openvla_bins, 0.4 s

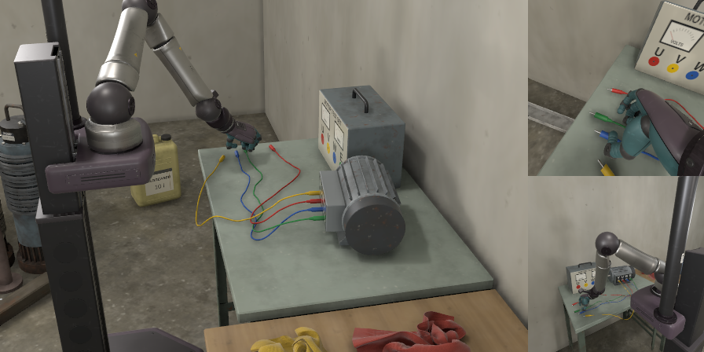R -68 -91 2289, -5 64 76, 98 -11 16, 22, tips 17 21 107, 17 72 108, 6 44 74, -10 40 66, -21 40 59. Base. Camera 1010, -2 -89 -46

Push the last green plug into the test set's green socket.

136 132 152 129 128 129 34 128 128 128 128 124 128 128 128 128 128 128 128 128 128 128 128 128 128
